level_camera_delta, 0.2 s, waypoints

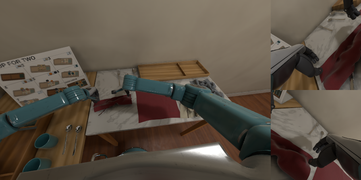R -52 513 375, 1 100 -4, -13 4 99, 33, tips 15 23 125, 21 71 125, 4 71 125. L -266 526 327, 0 100 -1, 13 -1 -99, 26, tips 15 -27 124, 21 -68 125, 4 -69 125. Base. Camera 1402, 0 79 61, 100 0 0

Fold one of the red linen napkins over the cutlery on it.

R503486488502500500501t500500500i500500500m500501500 L505502489501500500501t500502501i500500501m500501500 B500500500
